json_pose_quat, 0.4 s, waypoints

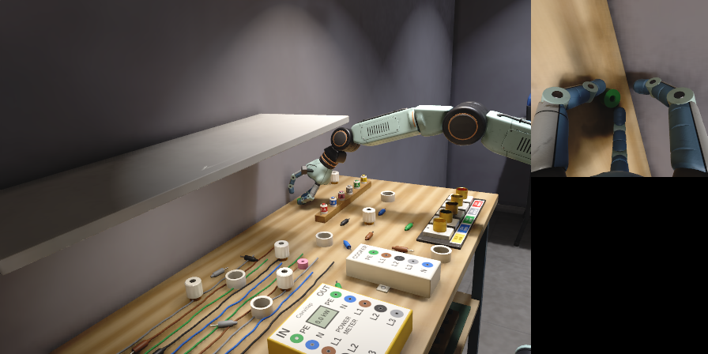R 813 53 29, 61 20 -76, 63 -70 32, 41, tips 0 -29 147, 24 14 146, -25 15 146. Base. Camera 114 1143 514, 58 -76 -30, -81 -58 -9
{"arm": {"position": [0.813, 0.053, 0.029], "rotation": [0.036, 0.857, 0.385, 0.342], "gripper": 0.041, "thumb": [0.000, -0.029, 0.147], "index": [0.024, 0.014, 0.146], "middle": [-0.025, 0.015, 0.146]}, "base": [0.000, 0.000, 0.000]}

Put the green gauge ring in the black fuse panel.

{"arm": {"position": [0.813, 0.053, 0.027], "rotation": [0.036, 0.856, 0.384, 0.343], "gripper": 0.026, "thumb": [0.000, -0.017, 0.147], "index": [0.015, 0.009, 0.146], "middle": [-0.015, 0.009, 0.146]}}
